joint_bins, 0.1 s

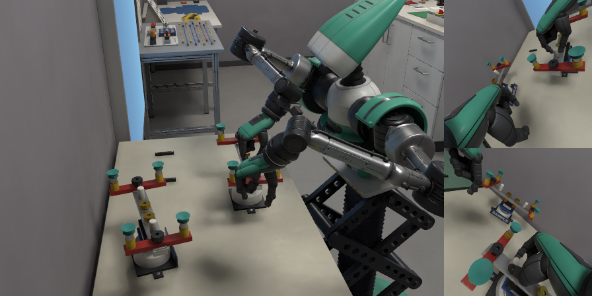R joints 132 12 -97 113 79 -84 103, 414 94 171, 4 3 -100, 100 0 4, 3, tips 21 34 124, 16 59 125, 7 45 63, -10 43 56, -22 42 50. L joints 92 81 -59 106 109 -78 -23, 477 312 195, 0 0 -100, -65 76 0, 29, tips 16 -16 124, 15 -77 125, 6 -44 74, -10 -40 66, -21 -39 59. Torso joints 200. Base. Camera 788 1196 786, -23 -87 -44, -96 27 -3

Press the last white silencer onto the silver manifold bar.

128 128 128 127 128 128 128 0 128 128 128 128 128 128 128 128 128 128 128 128 128 128 128 128 128 128 128 128 128 128 78 128 128 128 128 128 128 128 128 128 128 128 128 128 128 128 128 128 128 128
